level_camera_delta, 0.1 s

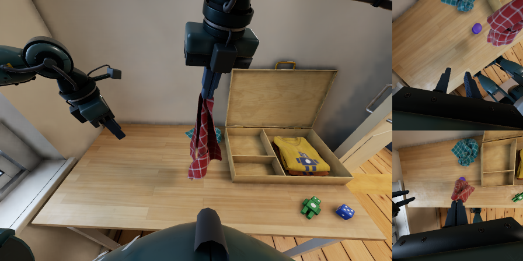R 25 151 295, -13 96 23, 99 10 14, 1. L -226 282 312, 19 97 13, 62 -2 -79, 33. Base. Head 4 42. Camera 1320, 0 67 74, 100 0 0

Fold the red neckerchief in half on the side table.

R495499510498516505499 L507506498504503496500 B500500500 E500500
